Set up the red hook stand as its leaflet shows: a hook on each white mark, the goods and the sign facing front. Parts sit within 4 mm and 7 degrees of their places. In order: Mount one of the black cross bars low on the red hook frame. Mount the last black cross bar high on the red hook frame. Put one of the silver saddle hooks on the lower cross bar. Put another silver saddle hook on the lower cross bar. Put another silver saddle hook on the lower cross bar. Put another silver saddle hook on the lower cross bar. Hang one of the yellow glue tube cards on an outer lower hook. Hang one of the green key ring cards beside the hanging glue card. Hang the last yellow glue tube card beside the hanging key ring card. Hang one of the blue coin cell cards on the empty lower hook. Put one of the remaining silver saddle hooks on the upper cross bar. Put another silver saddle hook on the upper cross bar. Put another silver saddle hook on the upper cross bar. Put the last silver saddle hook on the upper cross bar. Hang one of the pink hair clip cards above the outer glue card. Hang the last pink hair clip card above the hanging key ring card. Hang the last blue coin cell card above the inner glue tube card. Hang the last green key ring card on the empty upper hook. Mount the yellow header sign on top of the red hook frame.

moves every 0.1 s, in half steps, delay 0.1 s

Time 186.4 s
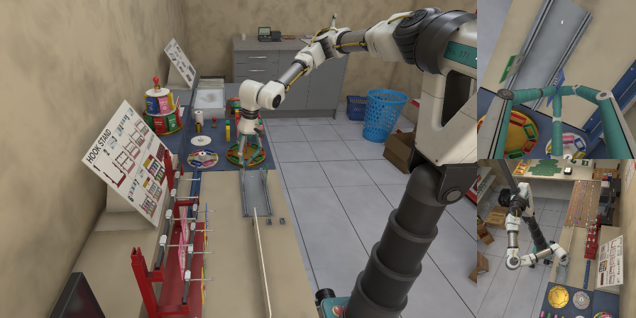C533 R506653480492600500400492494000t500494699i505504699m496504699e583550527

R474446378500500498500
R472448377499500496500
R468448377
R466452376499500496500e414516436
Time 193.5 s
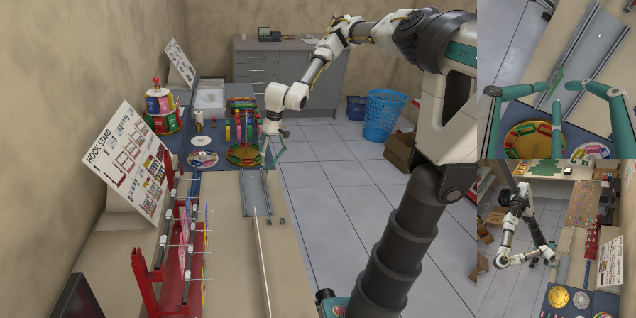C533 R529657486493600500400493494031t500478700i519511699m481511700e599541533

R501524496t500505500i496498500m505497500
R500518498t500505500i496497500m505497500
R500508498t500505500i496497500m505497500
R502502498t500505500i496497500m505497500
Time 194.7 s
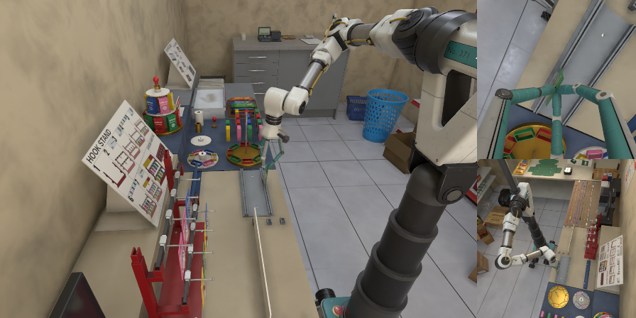C533 R528662486493600500400493494002t500490700i506503700m495503701e597543533

Rt500511497i489494495m513492494
Rt500513495i486492493m516490492
Ri486492494
R502494498t500511496
R504480497
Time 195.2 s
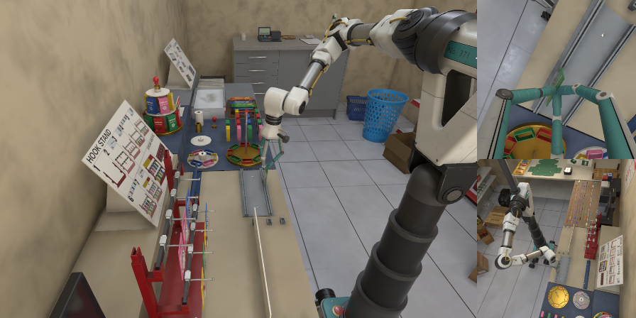C533 R528662486493600500400493494000t500493699i505503699m497503700e597543533

R503464495
R496450484
R486444470
R468440444502500498500
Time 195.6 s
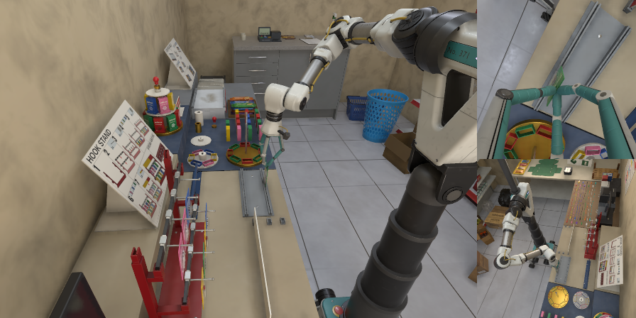C533 R528657485493600500400493494000t500493699i505503699m497503700e598541533

R451438424
R441440410e428534476
R436442404500500498500
R433446402500500498500
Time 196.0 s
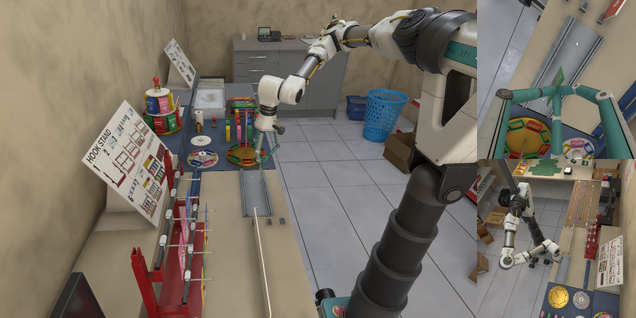C533 R522648476494600500400494494000t500493699i505503699m497503700e590545531

R433450401499500496500
R433454399
R431456399
R431456399502500498500
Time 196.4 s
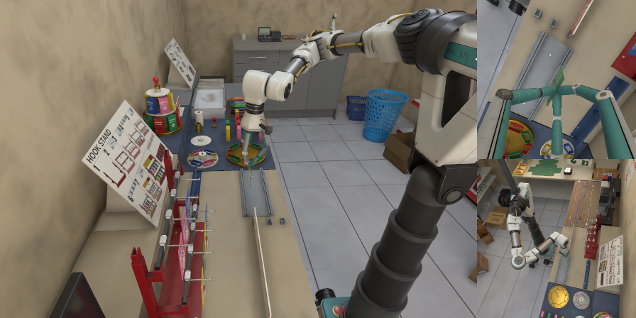C533 R510639459495600500400495494000t500493699i505503699m497503700e573552522

R431456399
R433456399500500498500
R433454401
R433452401e417494417
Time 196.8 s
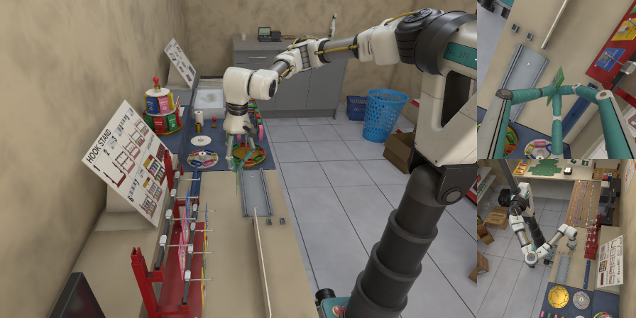C533 R497631441497600500400497494000t500493699i505503699m497503700e556557509

R433452402500500500500
R436452406
R441456415500500500500
R451466438
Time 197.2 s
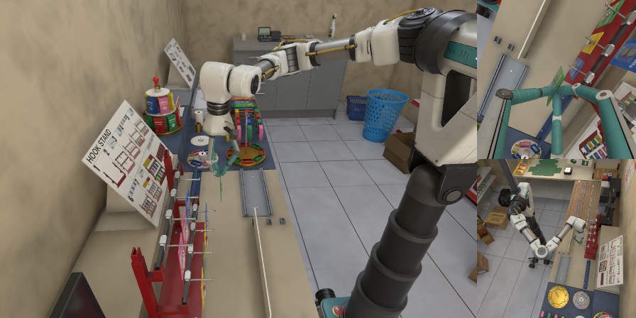C533 R483622421498600500400498494000t500493699i505503699m497503700e541556493

R460480461
R475490483
R489496494
R498496498
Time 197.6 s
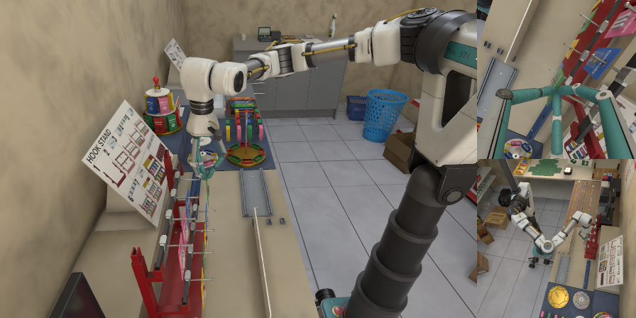C533 R476618413498600500400498494000t500493699i505503699m497503700e535554483

hold
hold
R492498497
R481496497500502500500
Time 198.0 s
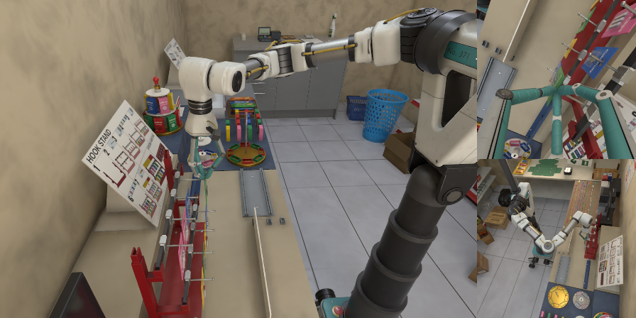C533 R475618412498600500400498494000t500493699i505503699m497503700e534554483

R471496496
R467496495
R465498495
R465498497
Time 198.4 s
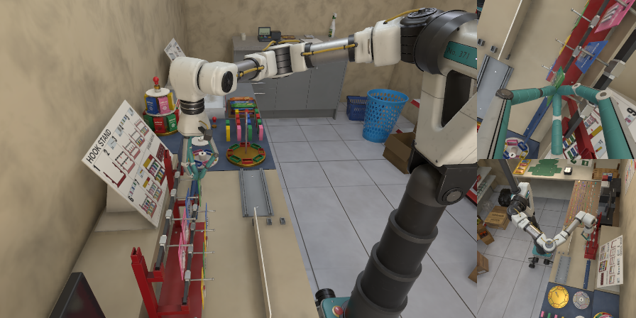C533 R469618412498600500400498495000t500493699i505503699m497503700e533553480

R469500496
R475502495
R485502496
hold
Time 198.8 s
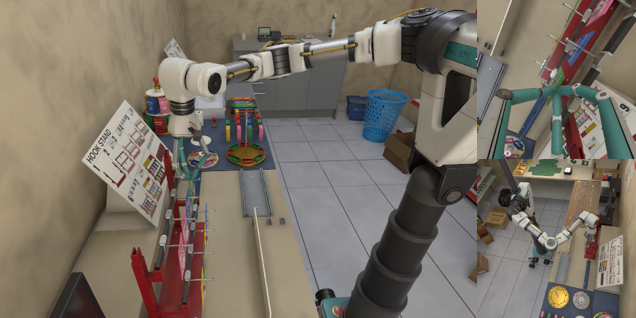C533 R463618412498600500400498495000t500493699i505503699m497503700e531553476

hold
R502498498
hold
Rt500508498i490494496m512493495
Rt500503499i497498498m504498498
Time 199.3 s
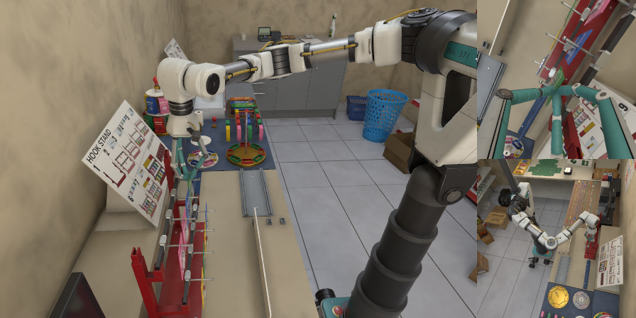C533 R463619412498600500400498495000t500493699i505503699m497503700e530553476

R502496498t500499500i501500500m499500500
Rt500499500i501501500m499500500
R504494497t500498500i501501500m498500500
R506478497t500498500i502501500m498501500
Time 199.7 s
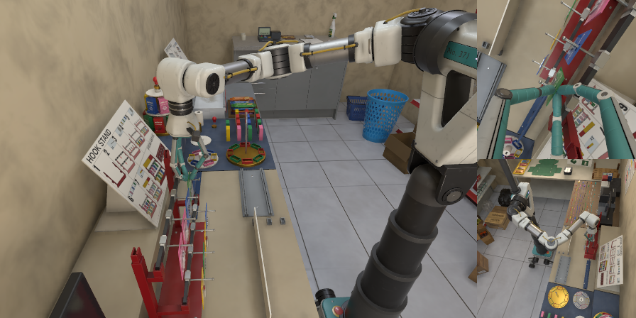C533 R463618412498600500400498495003t500491700i507504699m495504700e530553475

R514462496t500494500i505502500m494503500
R537460491t500489500i510505500m488506499e503484518
R566474484t500485500i513507500m485508499e510494529
R591506473t500488500i512507501m487507500e519514532
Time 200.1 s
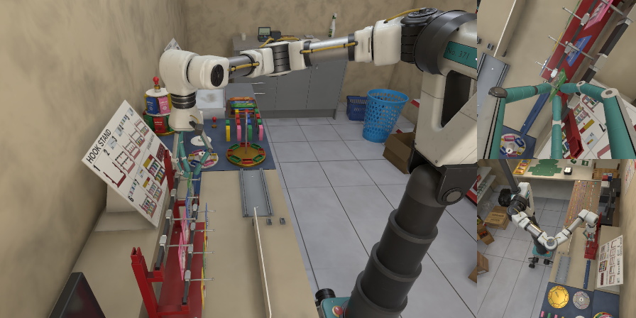C533 R466613411498600500400498495021t500482700i514508699m486508700e531551477

R604538463t500494500i507504500m493504500e522532527
R605566457500500500500
R599580455
R594586454500498502500
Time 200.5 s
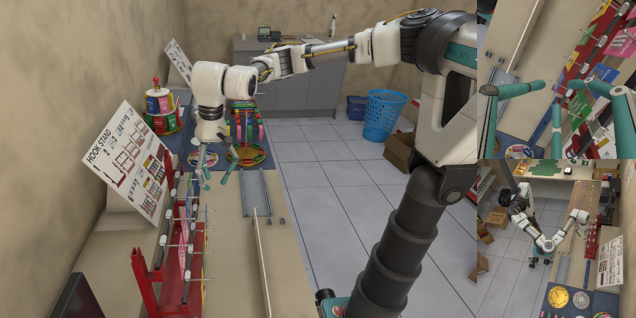C533 R484621405497600500400497495041t500473700i523513699m477514700e534555482

R594586452
R592588450
R590590451
R584594450500500502500
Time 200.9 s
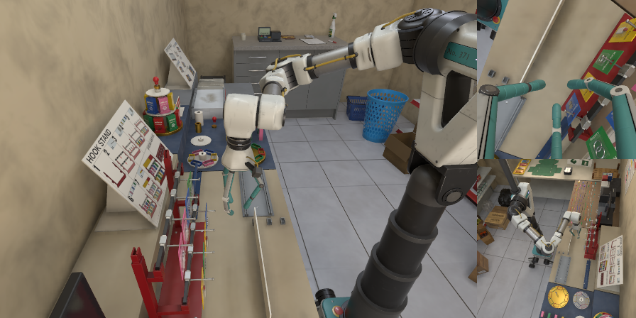C533 R500637397496600500400496494042t500473700i523513699m477514700e538566481

R579594448e521556479
R570594450498500502500
R560588455
R542574468
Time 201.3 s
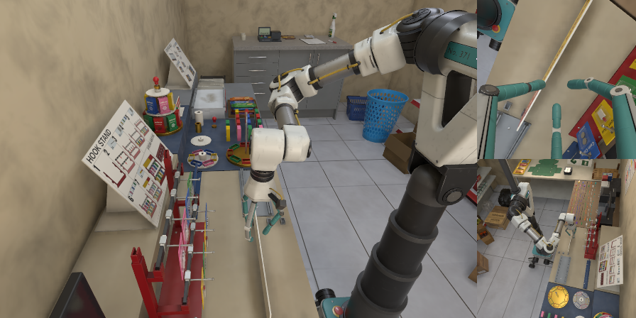C533 R513654388495600500400495494042t500473700i523513699m477514700e541576477

R522554483
R509532493
hold
R502504498
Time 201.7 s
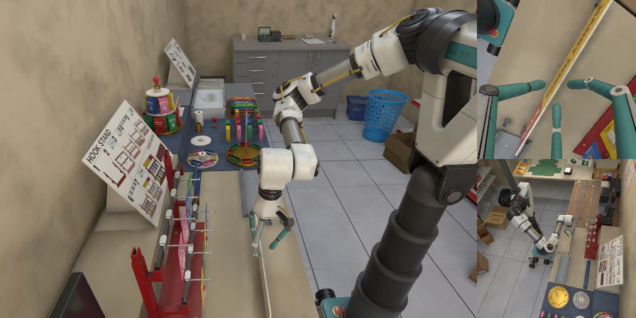C533 R517663385495600500400495494042t500473700i523513699m477514700e544583473

hold
hold
hold
R502512498
R502526498500500502500
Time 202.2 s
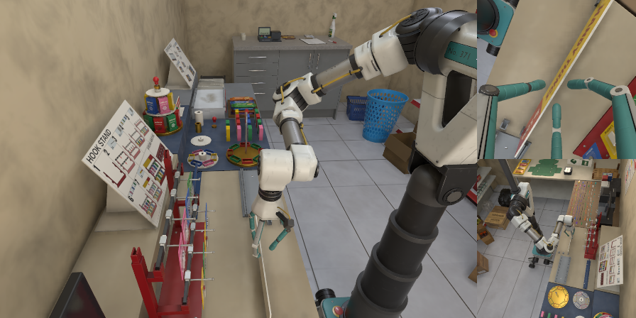C533 R517664385495600500400495494042t500473700i523513699m477514700e544583473

R504532497
R504526497
R504514497
hold
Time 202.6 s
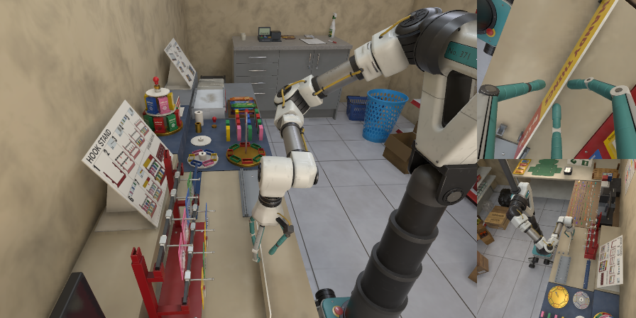C533 R517668385495600500400495494042t500473700i523513699m477514700e546585473

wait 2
Rt500508500i494496500m507496500
Rt500509500i494496501
Rt500509499i493496500m507496500
Rt500509499i494497500m505497500
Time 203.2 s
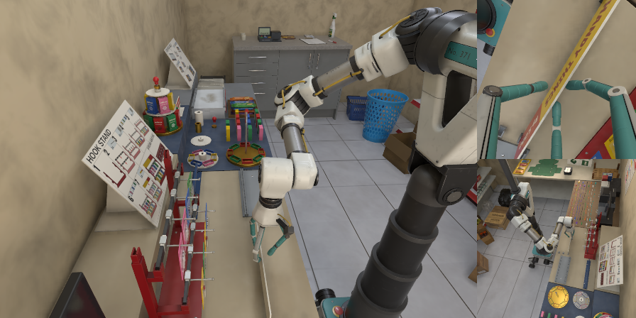C533 R517669385494600500400494494033t500477700i520512699m480512700e546586472

Rt500509499
Rt500509499i498499500
Rt500509498
Rt500509498
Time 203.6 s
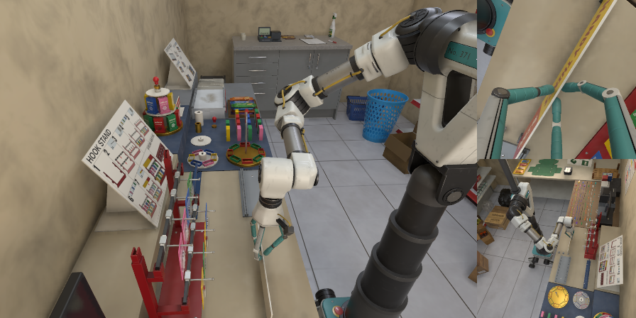C533 R517669385494600500400494494015t500489699i513508700m486508700e546586472

Rt500509498
Rt500510498i500498500m500498500
Rt500509497i500496499m500496499
Ri499493499m500493499
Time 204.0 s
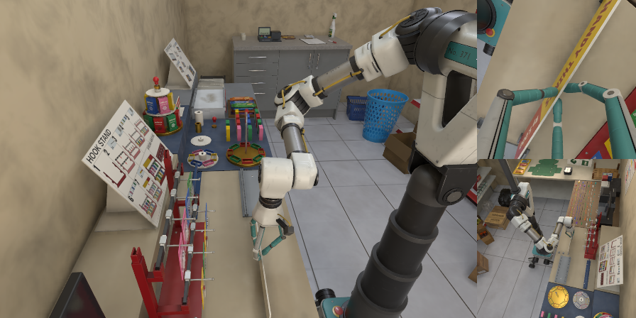C533 R517669385494600500400494494012t500497698i514510700m487510700e546586472

Ri499491499m500491499
Ri499489498m500489498
R502488500i498488498m501488498
R502478500
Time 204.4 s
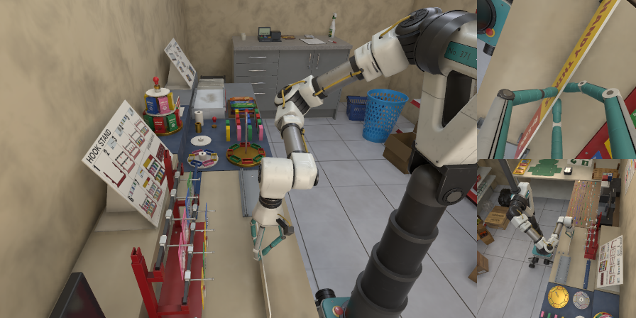C533 R517669385494600500400494494011t500496698i514508700m486508700e546586472

R502468498e489482506
R502468498
R502474498
R502484498
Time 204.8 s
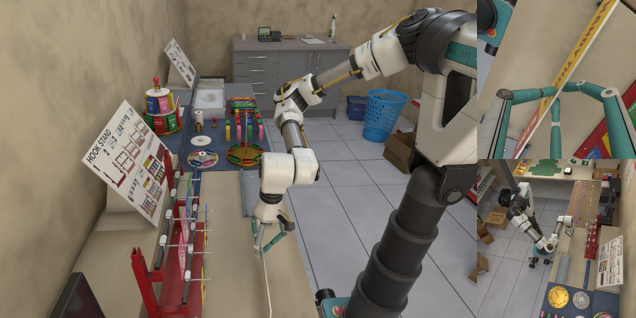C533 R517665385494600500400494494011t500494698i513506700m486506700e545583473

hold
R502496500502500500500
hold
hold
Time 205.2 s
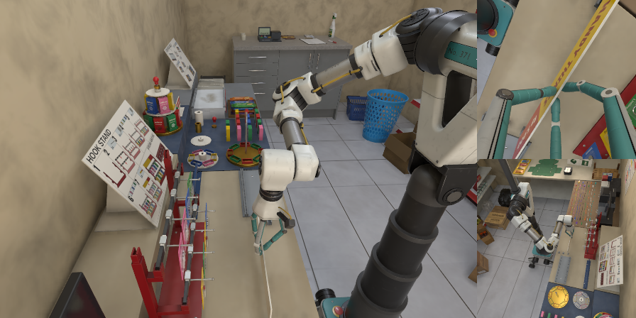C533 R517663385494600500400494494011t500494698i513506700m486506700e544583473

R502498498
R502496498
R493482497
R483462496
R465436497
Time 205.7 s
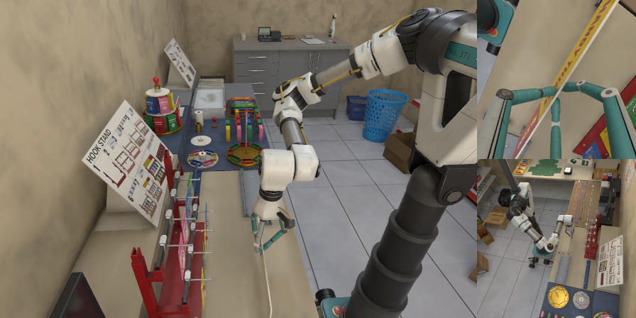C533 R517663385495600500400495494011t500494698i513506700m486506700e544582473

R451416495
R441402496500500502500
R437394495
R435392495500500502500e465440495
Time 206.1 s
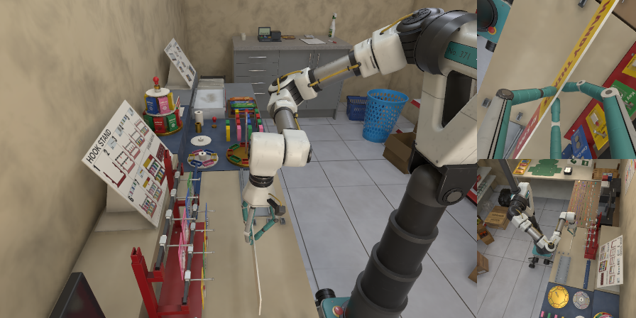C533 R509650385494600500400494494011t500494698i513506700m486506700e539576472

R435390495500498502500e465436493
R433392496e466438491
R433392496500500502500e470440488
R433392498498500502500
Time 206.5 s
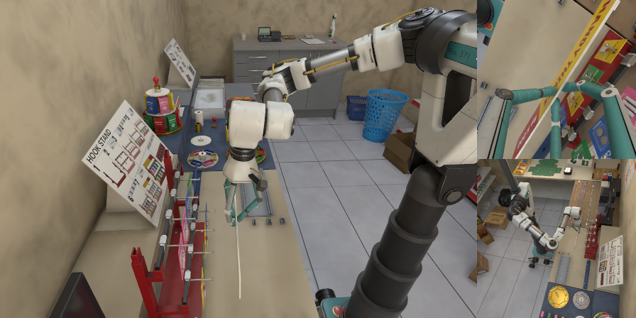C533 R497631384493600500400493493011t500494698i513506700m486506700e533566470

R433390498501500504500
R433392496501500504500
R429396496501500504500
R422402495
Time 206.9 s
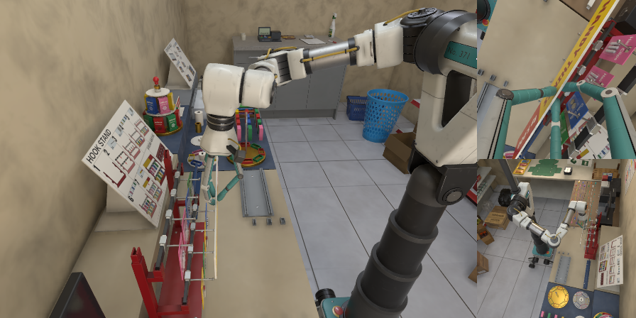C533 R484612384491600499401491494011t500494698i513506700m486506700e528555466

R414410494499500504500
R406418491
R402428490
R402436490e481442436
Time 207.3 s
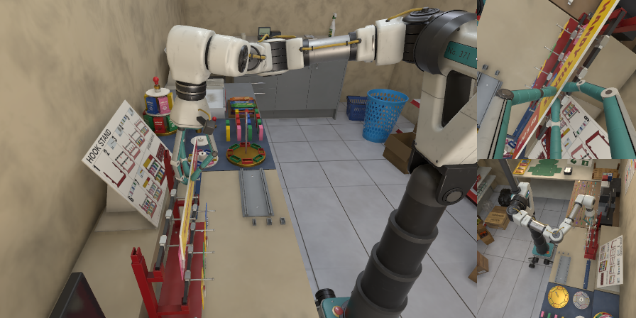C533 R468596383490599499401490494011t500494698i513506700m486506700e524545459

R410448491501500504500e486444441
R432472494e491466455
R459498496
R481510497
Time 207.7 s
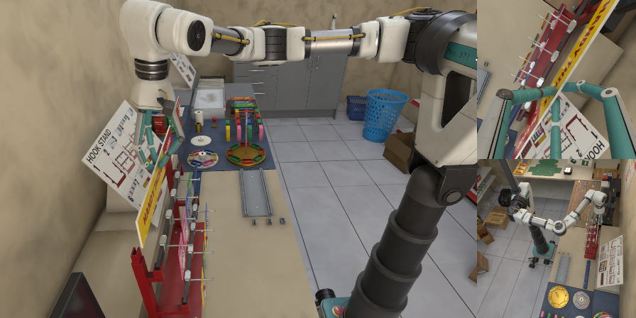C533 R453587382490599499401490494011t500494698i513506700m486506700e521535448

R494508499
hold
hold
hold
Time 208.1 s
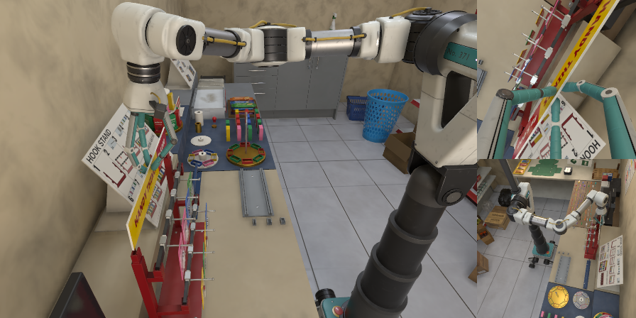C533 R449589382489599499401489494011t500494698i513506700m486506700e521536447

R503500495
R503502495500498500500
R501504496
R502504498
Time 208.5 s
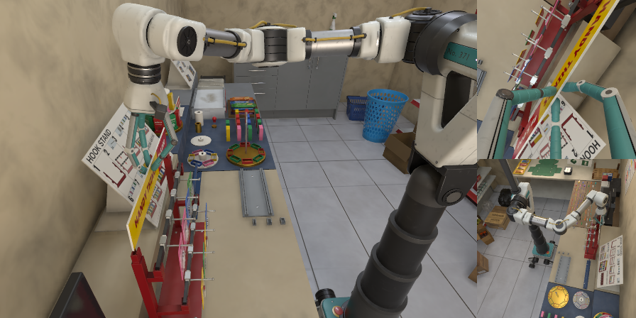C533 R449589381488599499401488493011t500494698i513506700m486506700e521536447

R504504497
R508502497
R506500497
R500502498
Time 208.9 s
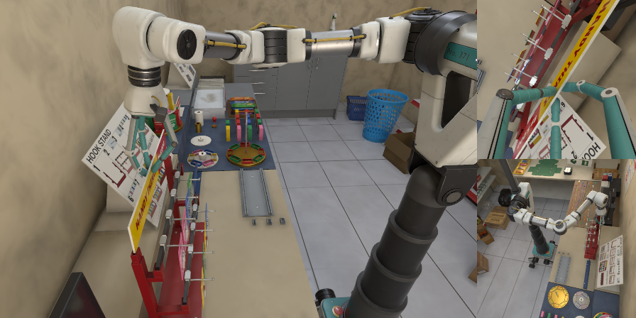C533 R449590381489599499401488493011t500494698i513506700m486506700e521537447

R500508498
R504514497
R506518499
R504518501
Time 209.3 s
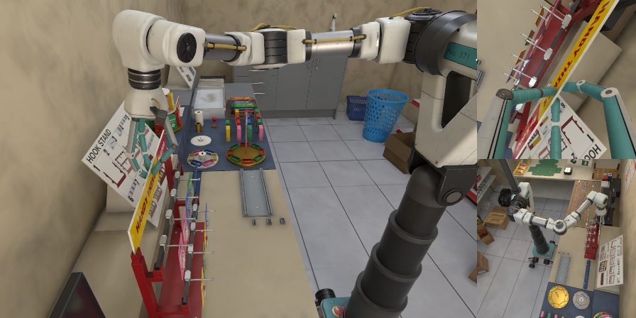C533 R449592381489599499401488493011t500494698i514506700m486506700e521538447

R502514502
hold
R502512502i499502499m499503500
Ri499503499m499504501
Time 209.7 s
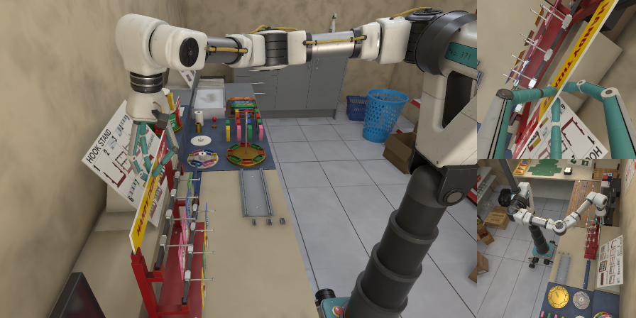C533 R449593381488599498401488493011t500495698i514507700m487506699e521539447

hold
Ri499497498m500498500
Ri499492498m500493500
Rt500503499i499496500m500497500
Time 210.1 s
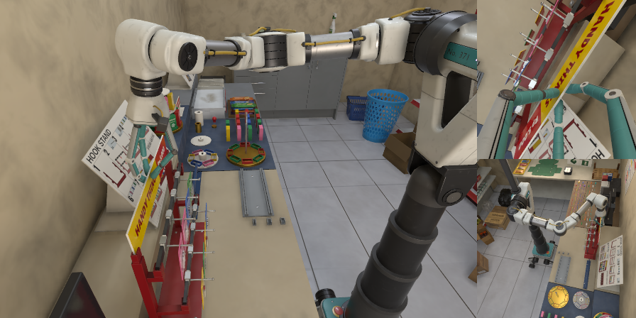C533 R449595381489599499401489493012t500499697i514513699m486512700e521540447

Rt500501500i500501501m500501500
R504494497t500499500i501502501m499502500
Ri502501500m498502500
R504484497t500498500i503501500m497501500
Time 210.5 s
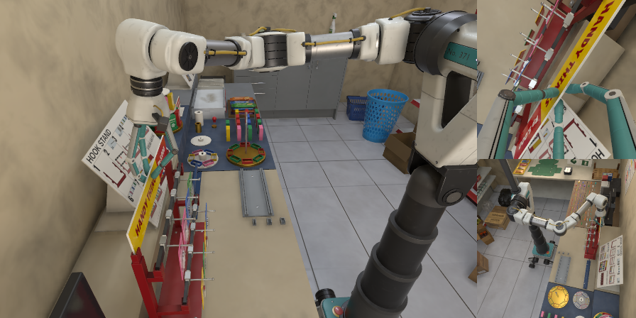C533 R449595381489599499401488493014t500498697i514513700m486513700e521540447

R504468497t500497500m497501500
R504446497t500485501i507502500m493502500
R508428499t500478501i512504499m489503499
R523422505t500476501i516506499m485505499
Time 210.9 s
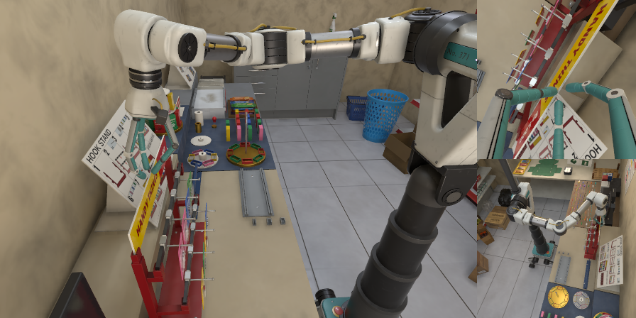C533 R449590381488599499401488493024t500492698i518515700m482515700e521537447

R546424512t500479501i516507500m484507499e503464536
R574440522t500482501i516507500m484508500e508456570
R600456532t500482501i515508500m485508500e516448599
R619474539t500483500i515508500m485508500
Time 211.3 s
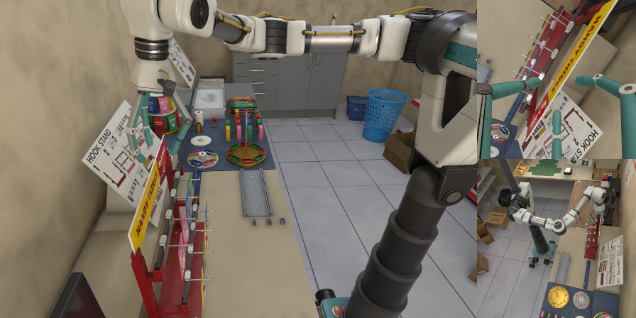C533 R454579383488599499401488493065t500465699i535521700m465521699e521531453

R625478543t500483500i515509500m485508500
R629484540t500483500i515509500m485508500
R627484540t500483500i515509500m485509500
R621484537t500483500i515508500m485509500
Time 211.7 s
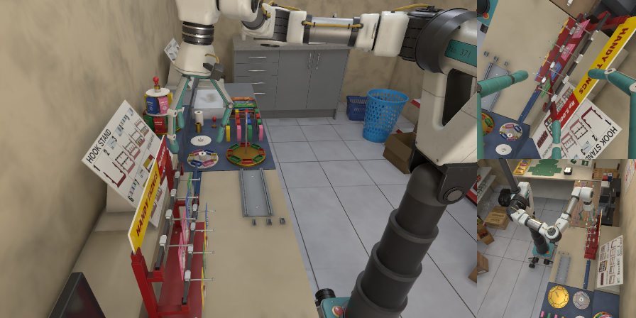C533 R476573391487599498401487493116t500439700i557533700m443533700e525527471

R608486533t500483500i515508500m485509500
R584488524t500484500i515508500m485508500
R559492516t500484500i511506500m488507500e529434550
R533494507t500488500e524432537
